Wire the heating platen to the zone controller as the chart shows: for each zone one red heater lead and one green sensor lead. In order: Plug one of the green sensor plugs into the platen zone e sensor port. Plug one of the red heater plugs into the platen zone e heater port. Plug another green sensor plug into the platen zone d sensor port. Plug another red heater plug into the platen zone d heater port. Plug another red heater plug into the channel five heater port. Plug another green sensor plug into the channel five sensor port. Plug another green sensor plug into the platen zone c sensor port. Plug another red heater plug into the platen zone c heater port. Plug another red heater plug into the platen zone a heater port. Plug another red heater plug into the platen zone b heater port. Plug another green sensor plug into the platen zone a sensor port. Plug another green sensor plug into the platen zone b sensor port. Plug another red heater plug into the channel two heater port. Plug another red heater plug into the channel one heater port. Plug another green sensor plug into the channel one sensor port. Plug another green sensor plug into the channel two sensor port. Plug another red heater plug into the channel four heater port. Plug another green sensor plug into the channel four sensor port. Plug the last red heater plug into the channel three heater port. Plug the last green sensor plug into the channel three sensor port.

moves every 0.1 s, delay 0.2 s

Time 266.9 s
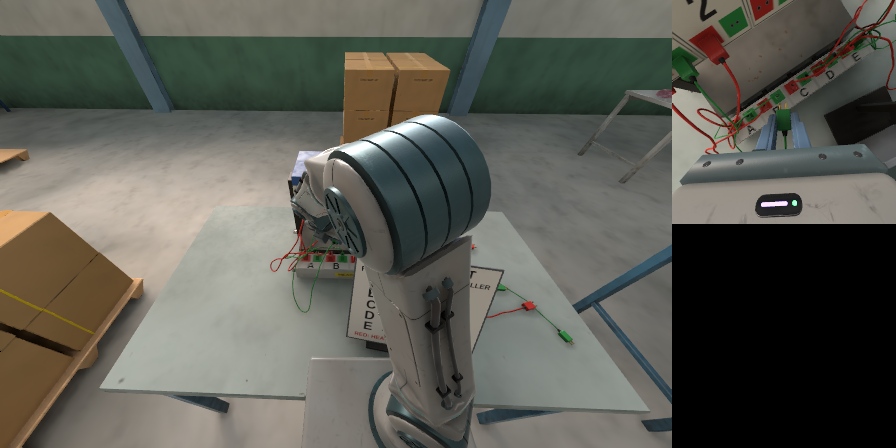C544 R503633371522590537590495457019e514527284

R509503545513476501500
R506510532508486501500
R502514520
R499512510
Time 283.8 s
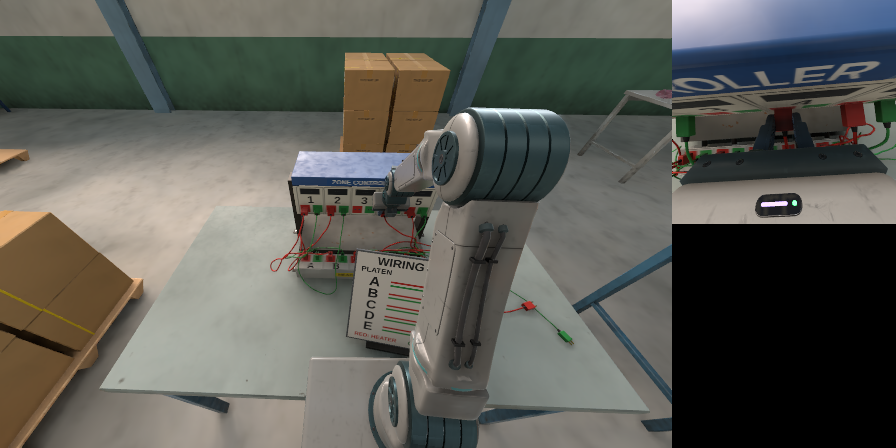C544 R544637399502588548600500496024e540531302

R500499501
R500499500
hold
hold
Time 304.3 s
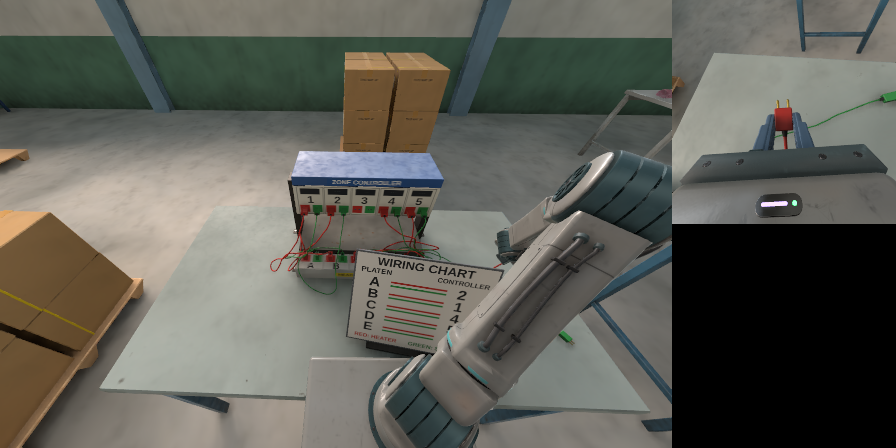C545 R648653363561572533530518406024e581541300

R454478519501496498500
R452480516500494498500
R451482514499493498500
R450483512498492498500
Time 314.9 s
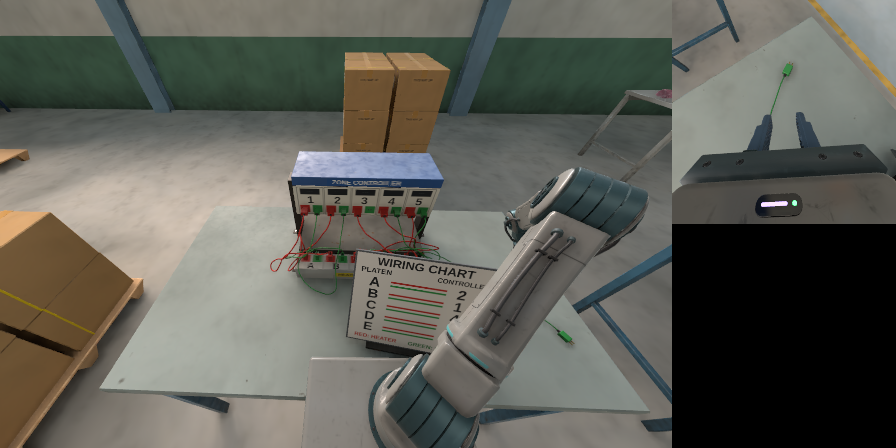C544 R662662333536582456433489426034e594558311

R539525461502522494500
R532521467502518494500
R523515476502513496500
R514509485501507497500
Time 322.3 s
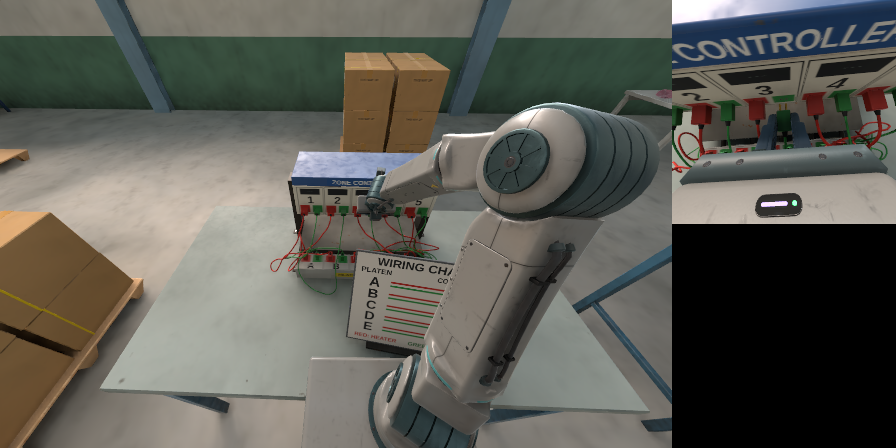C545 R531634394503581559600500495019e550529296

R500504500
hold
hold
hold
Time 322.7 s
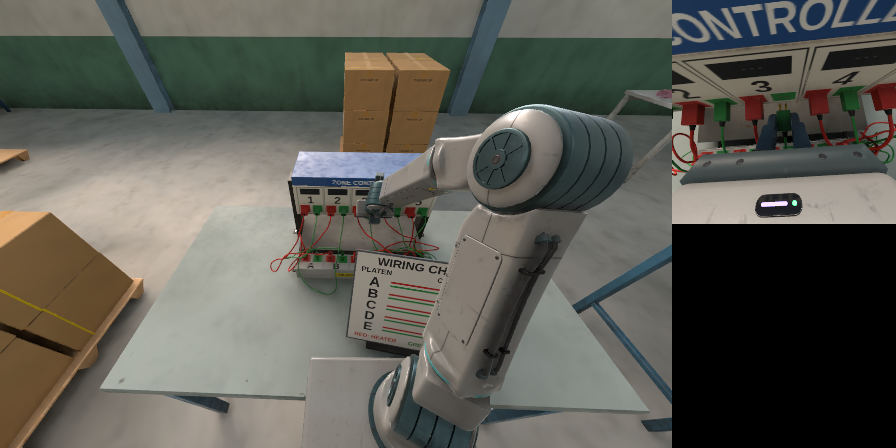C544 R531636394503581559600500495019e550530298

hold
R501500501501499500500
R502501502
R501501503
R501500504
R500500505
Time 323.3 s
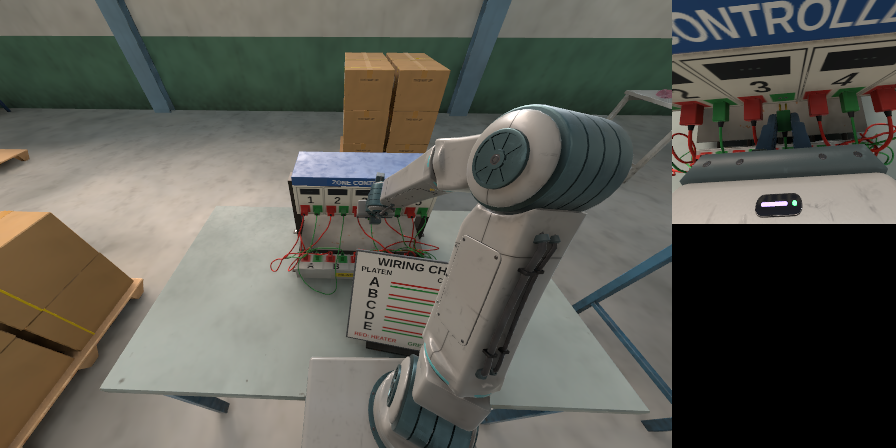C544 R532637395503580559600500496019e550530298

R500500505
R500500505
R501500506
R501499506
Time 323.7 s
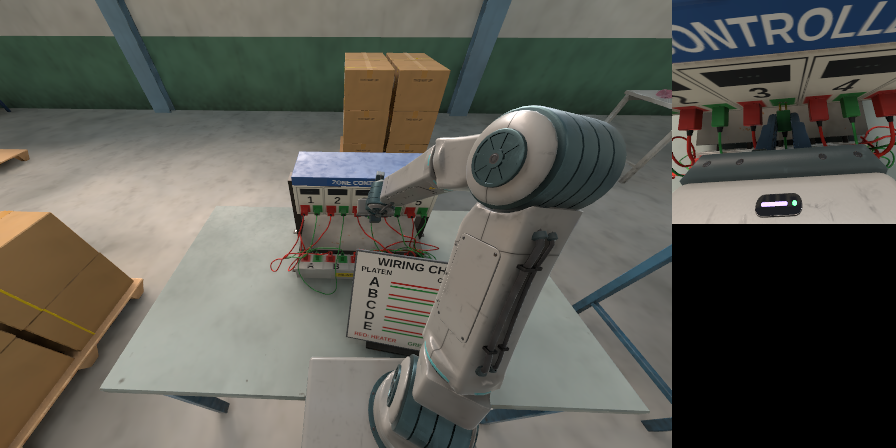C545 R532637397503581559600500496019e551531300

R501498507
R500498508
R500498509
R501498510
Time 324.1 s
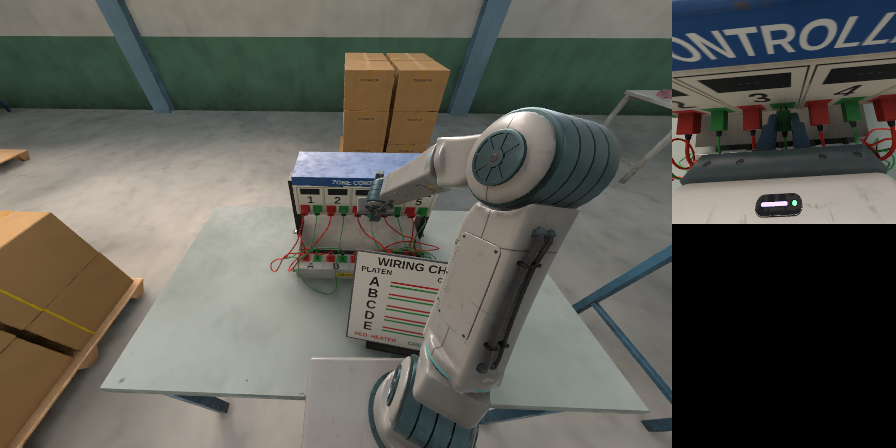C544 R532637398503581558600499496019e552532302

R501499511502500501500
R501499512
R501498510
R501498512
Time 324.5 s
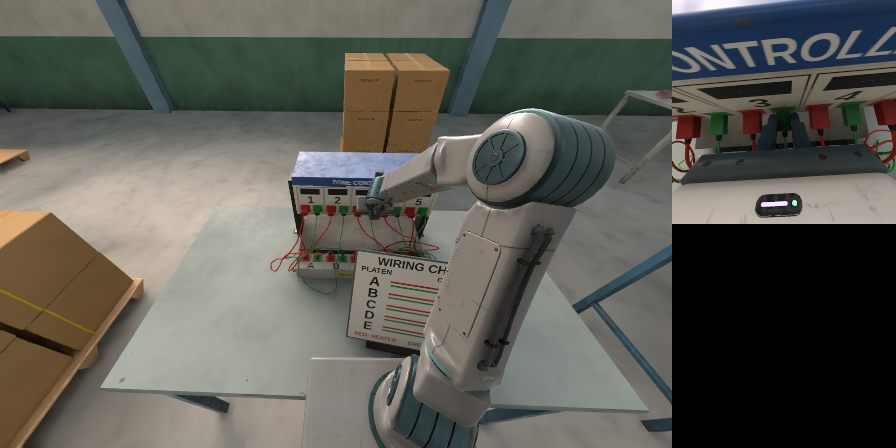C544 R532637400503581558600500496019e553533304

R501499514
R501499516503500500500
R500500503501500500500
hold
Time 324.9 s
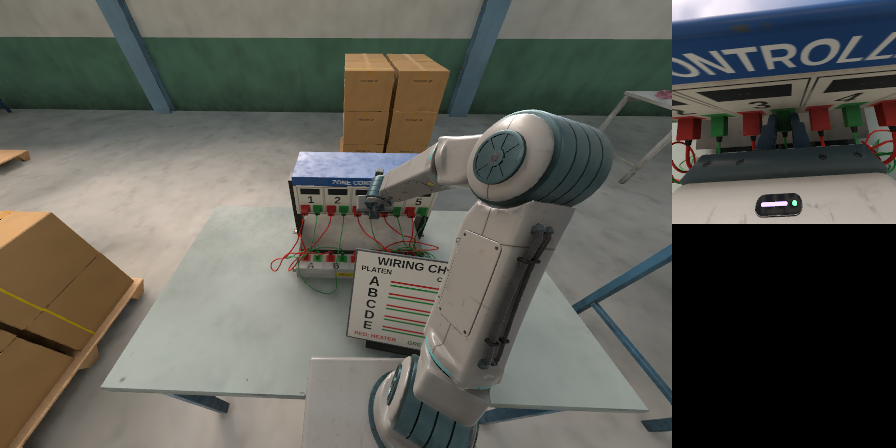C544 R532637401503582558600500496019e553533305

hold
hold
hold
hold
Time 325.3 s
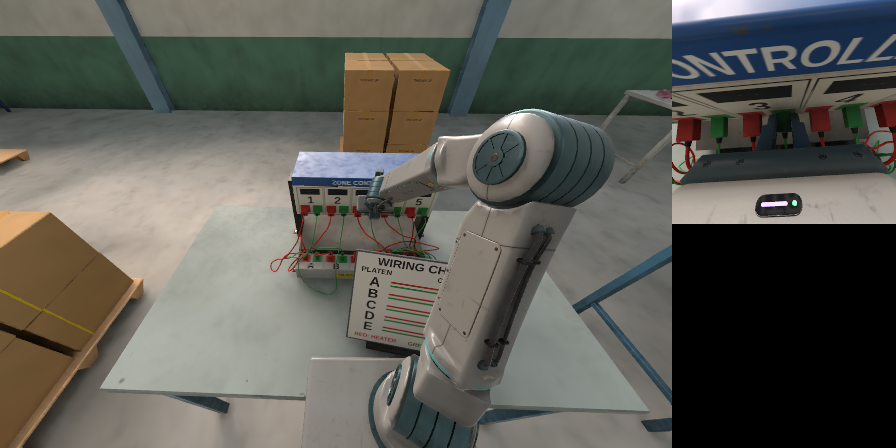C544 R532637400503581558600500496019e553533303

R501498505502500500500
R501498507
R501498503
R501498499
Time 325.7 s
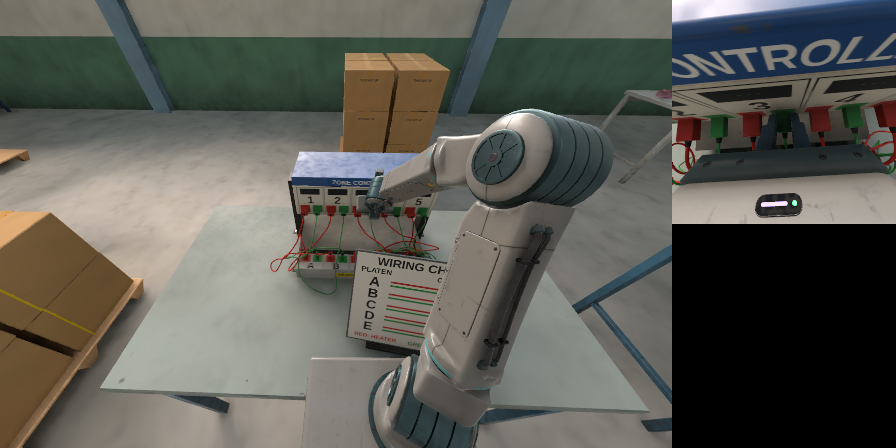C544 R532637401503581558600500496019e553533304

R501498497
hold
hold
R500499499
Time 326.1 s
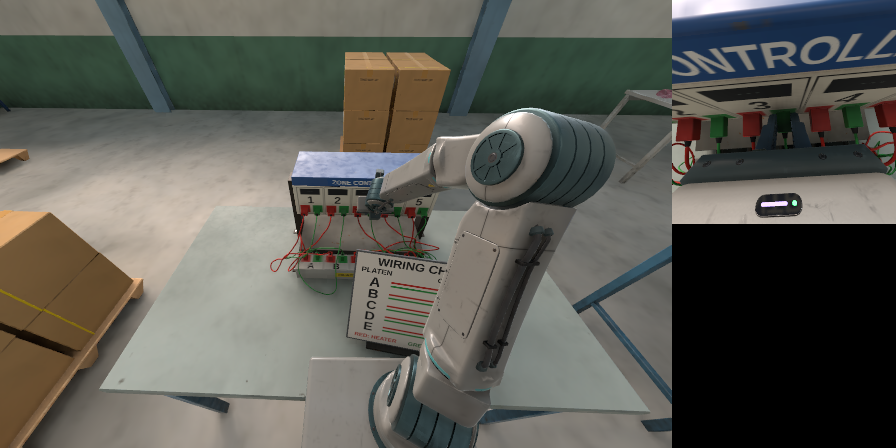C545 R532637400503581559600500496019e552532302

hold
hold
hold
R500500500
hold
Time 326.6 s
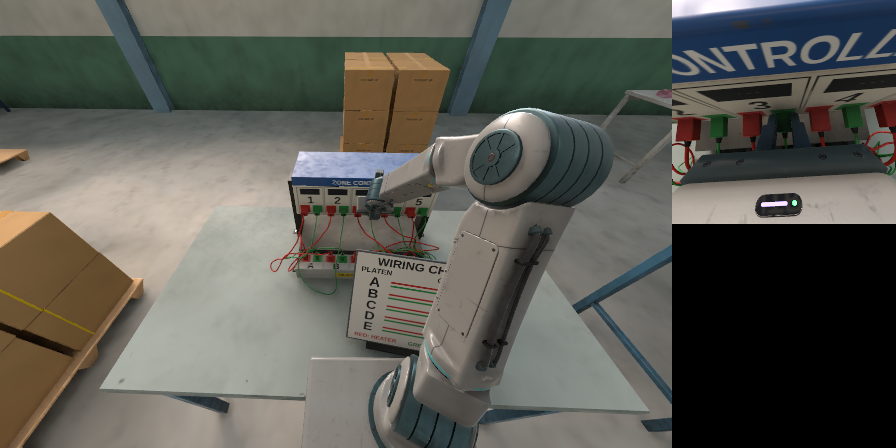C545 R532637400503580559600500496019e552532302

hold
hold
R500500500500500500510
hold
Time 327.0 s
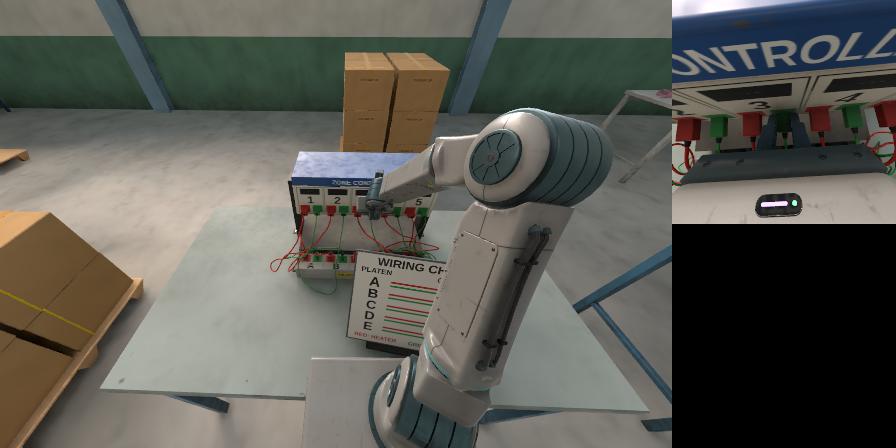C545 R532637400503580559600500496019e552532302

hold
hold
R500498499
R500494496
R500488491
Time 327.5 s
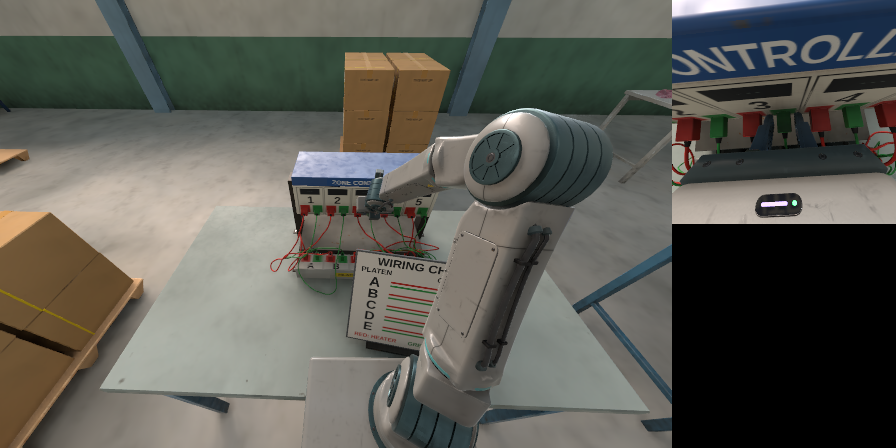C545 R532637400503580559600500496029e552532302

R500478487
R500473485501501499500
R500481489502502496500
R500490495503503493500
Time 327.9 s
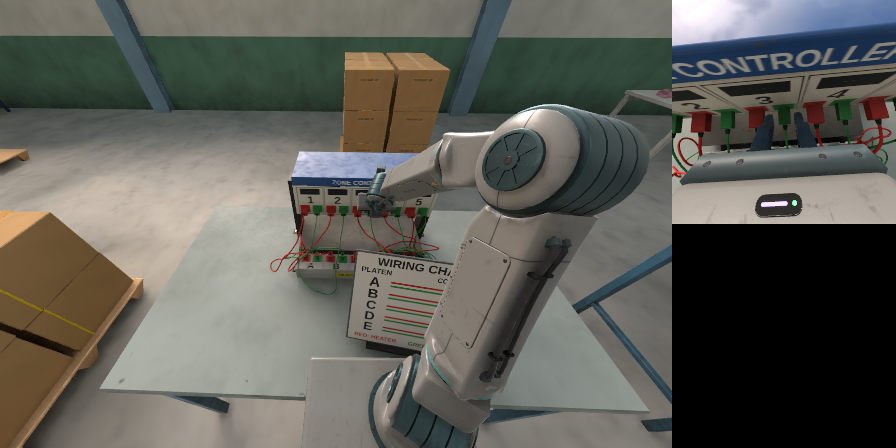C544 R532628395504580560600499495029e550528293

R500496500505503491500
R499497502507498493500
R495497503506486500500
R493499502504476506500
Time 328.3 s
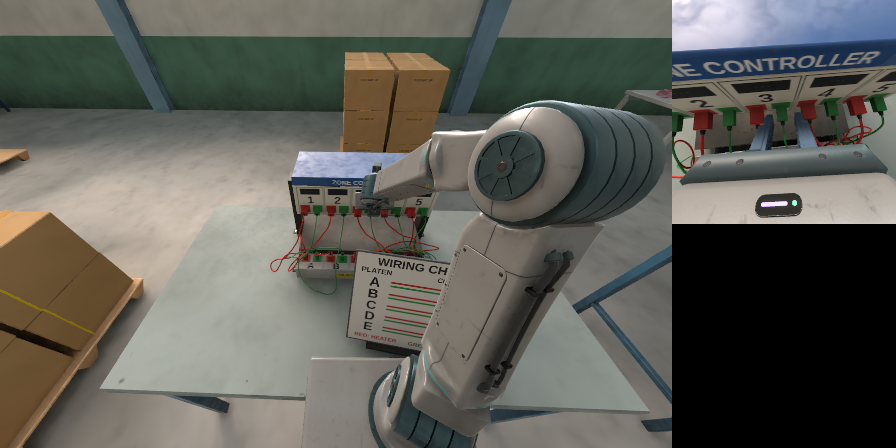C545 R531625394513574566599489493029e545526290

R494501500502476508500e517501496
R494501498500480507500e527504501
R494500498499482507500e529505503
R494498497498482507500e512502503
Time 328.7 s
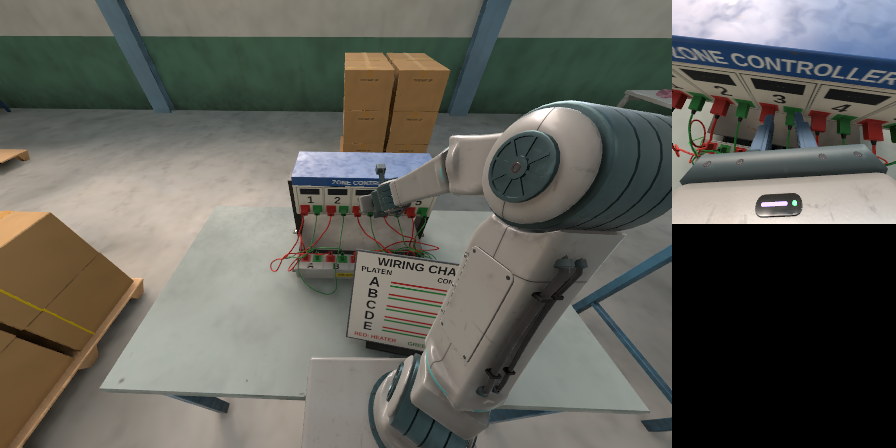C544 R528626394484572567597498525029e551527289

R494499492495482506500
R494501487491488502500
R498503486488497498507
R500502487488504495500
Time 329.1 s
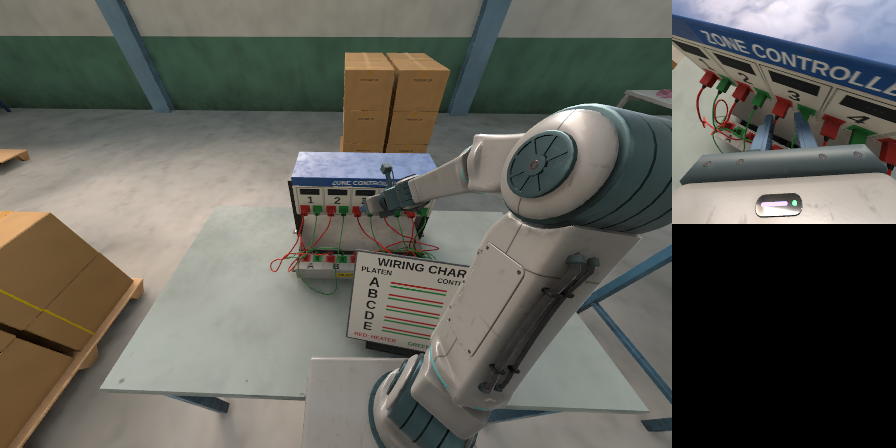C545 R526626391464575556588508547029e552527290

R500498488490508493512
R500493486492511493500
R501488484493512494508
R501485482495513494500
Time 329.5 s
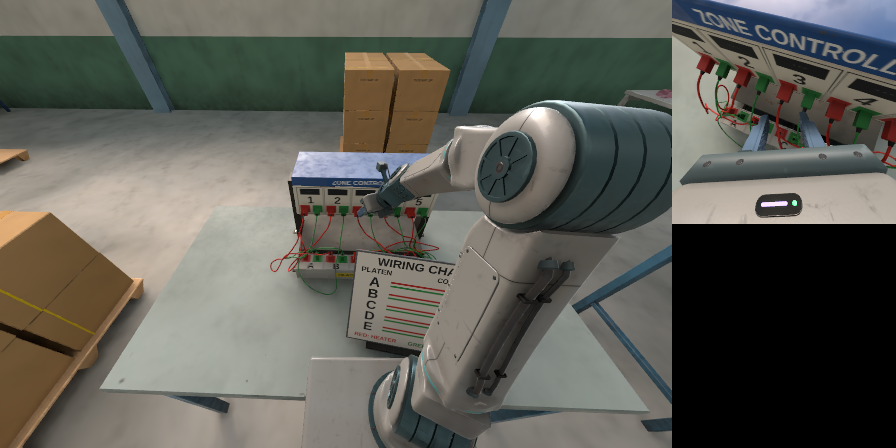C545 R526625385475585546593507536042e543525285

R502482479496514494500
R502481477497514494500
R502481476499513495500
R501485481500510496500
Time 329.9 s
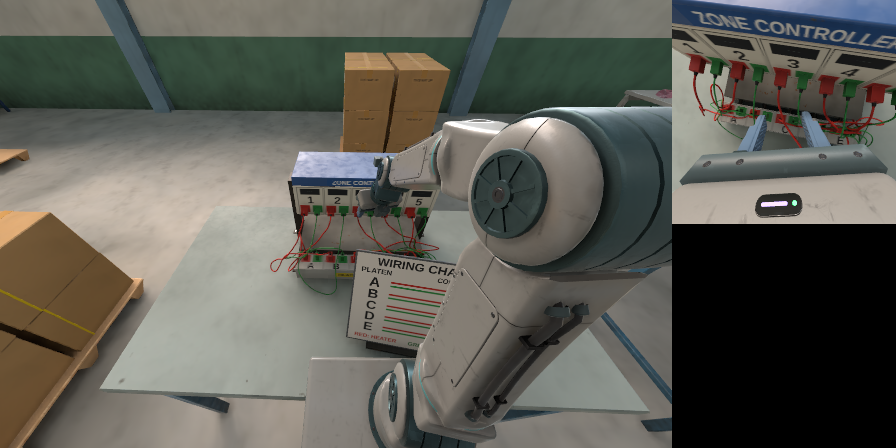C544 R526617376492589544599500517050e537522274

R501489487500507497500
R501494493
hold
hold
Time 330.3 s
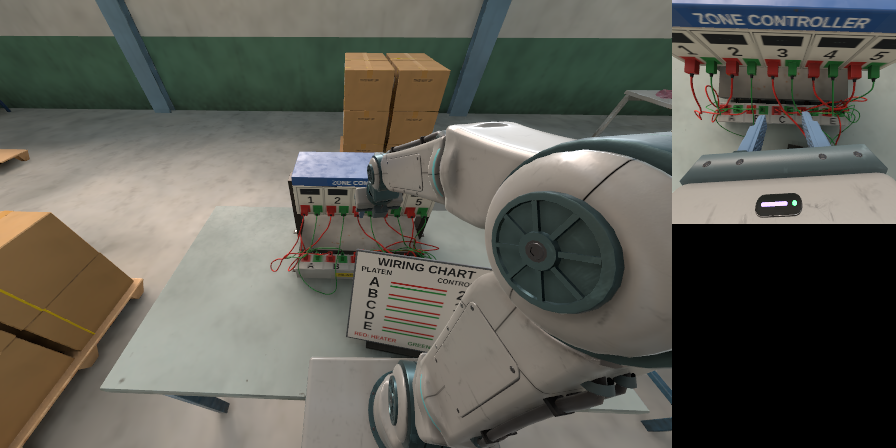C544 R527612370501589545600496506050e535521265

hold
hold
hold
hold
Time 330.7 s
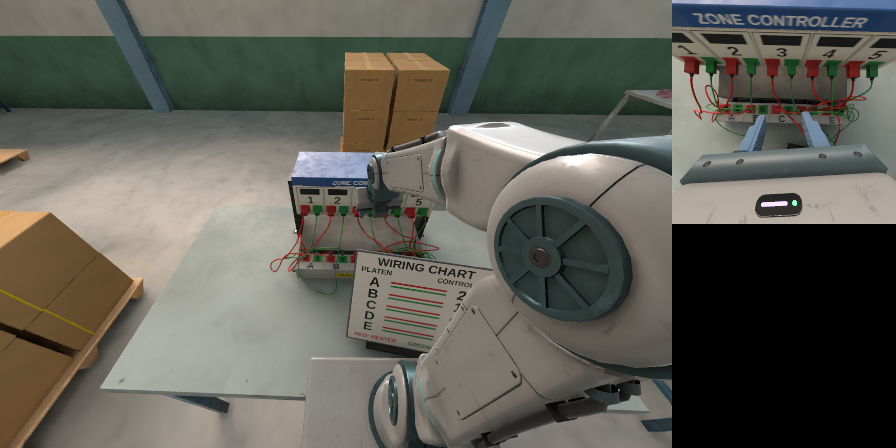C544 R527612370501589545600496506050e535521265

hold
hold
hold
hold
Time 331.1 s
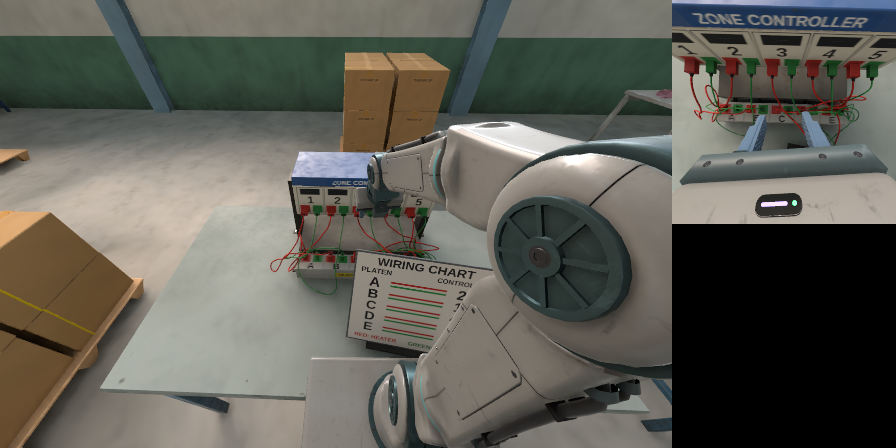C544 R527612370501589545600496506050e535521265

hold
hold
hold
hold
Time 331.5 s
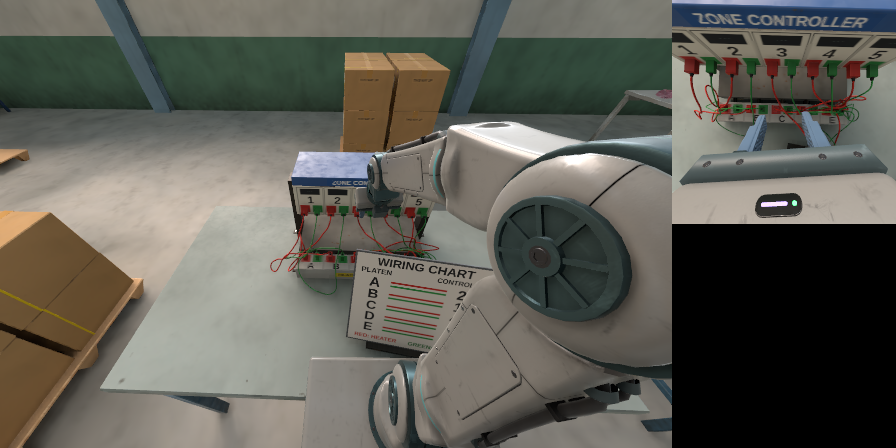C544 R527612370501589545600496506050e535521265

done
